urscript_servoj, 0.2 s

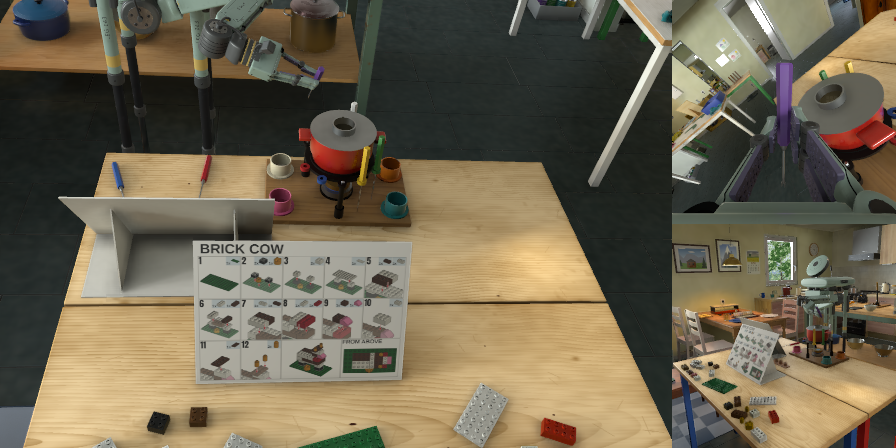R joints -91 108 83 113 142 104 -59, 633 462 300, 13 94 -31, 78 -29 -56, 16. Torso joints 591. Base. Camera 1950 341 1139, -69 12 -71, 8 99 9
servoj([-1.5858, 1.8895, 1.4423, 1.9682, 2.4760, 1.8178, -1.0369])
rq_move(222)
set_torso([0.591])
set_base([0.000, 0.000, 0.0000])

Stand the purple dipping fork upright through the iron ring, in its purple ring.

servoj([-1.6228, 1.8736, 1.4891, 1.9831, 2.6332, 1.7848, -1.3898])
rq_move(255)
